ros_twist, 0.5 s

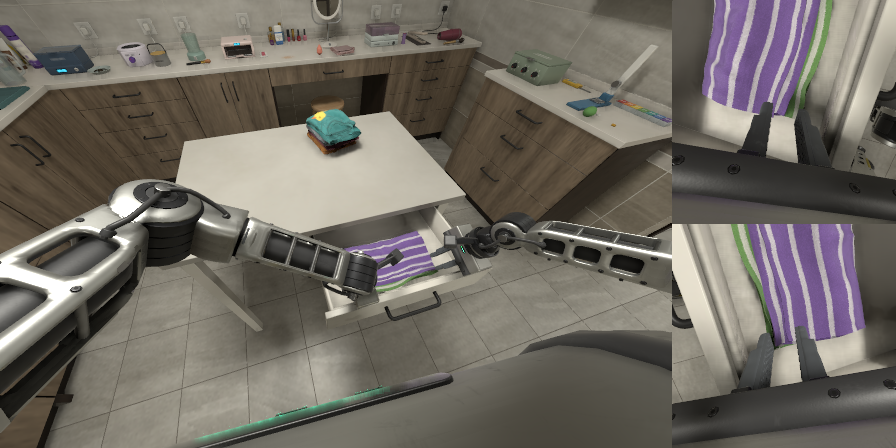R 348 -353 797, 26 26 -93, 96 7 28, 25. L 332 -132 797, 29 -22 -93, -96 -7 -28, 25. Base. Head -12 52. Camera 113 -16 1345, 60 -13 -79, -21 -98 0

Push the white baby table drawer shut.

right_twist: {linear: {x: -0.010, y: -0.001, z: 0.060}, angular: {x: 0.00, y: 0.01, z: 0.00}}
right_gripper: {position: 0.025}
left_twist: {linear: {x: -0.011, y: 0.000, z: 0.060}, angular: {x: 0.00, y: 0.00, z: 0.00}}
left_gripper: {position: 0.025}
cmd_vel: {linear: {x: 0.000, y: 0.000}, angular: {z: 0.000}}
head: {pan: 0.00, tilt: 0.00}
